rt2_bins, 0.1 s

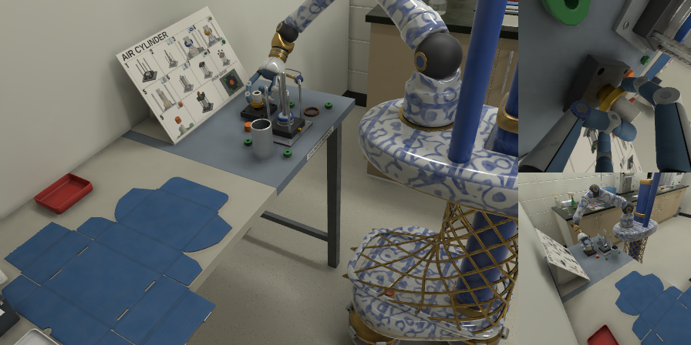R 562 78 857, -3 78 -63, -1 63 78, 48, tips 0 28 103, 30 16 147, -30 16 147. Base. Camera -215 1106 1580, 49 -62 -61, -82 -56 -10

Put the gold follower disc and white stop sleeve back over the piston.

0 128 128 130 128 128 128 197 128 128 128 128 128 128 128 128 128 128 128 128
